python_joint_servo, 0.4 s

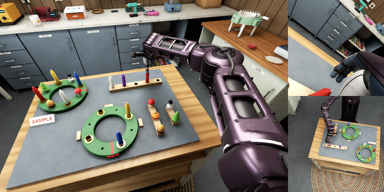R joints 93 34 -102 61 69 -56 51, 684 -242 989, -1 0 -100, 96 -27 -1, 33, tips 12 16 105, 20 62 105, 5 63 105, -8 34 55, -18 33 50. Torso joints 674. Base. Head -20 46. Camera 128 -29 1401, 65 -23 -72, -33 -94 0
arm.servo_j([1.630, 0.597, -1.786, 1.057, 1.209, -0.986, 0.895])
arm.gripper.move(0.033)
arm.move_thumb(0.012, 0.016, 0.105)
arm.move_index(0.020, 0.062, 0.105)
arm.move_middle(0.005, 0.063, 0.105)
arm.move_ring(-0.008, 0.034, 0.055)
arm.move_little(-0.018, 0.033, 0.050)
torso.move(0.674)
base.move(0.000, 0.000, 0.000)
head.move(-0.341, 0.803)

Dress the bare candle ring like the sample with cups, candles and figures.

arm.servo_j([1.572, 0.604, -1.794, 1.075, 1.150, -0.935, 0.949])
arm.gripper.move(0.027)
arm.move_thumb(0.013, 0.021, 0.104)
arm.move_index(0.020, 0.058, 0.105)
arm.move_middle(0.005, 0.059, 0.105)
arm.move_ring(-0.008, 0.033, 0.055)
arm.move_little(-0.017, 0.033, 0.050)
